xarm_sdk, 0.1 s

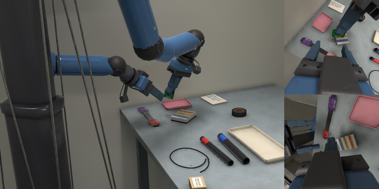R 474 -236 921, -17 41 -90, 84 -41 -35, 1. L 428 -181 916, 62 -40 -68, -52 -85 3, 73. Camera -1180 -741 1539, 88 33 -34, 34 -94 -5
right.set_servo_cartesian([474.2, -236.2, 920.6, -158.6, -15.6, 57.7])
right.set_gripper_position(5)
left.set_servo_cartesian([427.7, -181.2, 915.9, 177.2, -47.4, -29.4])
left.set_gripper_position(662)

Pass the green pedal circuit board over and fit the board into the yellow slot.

right.set_servo_cartesian([476.5, -254.8, 914.3, -165.3, -16.8, 63.7])
right.set_gripper_position(0)
left.set_servo_cartesian([416.0, -178.2, 915.0, 176.1, -38.7, -30.2])
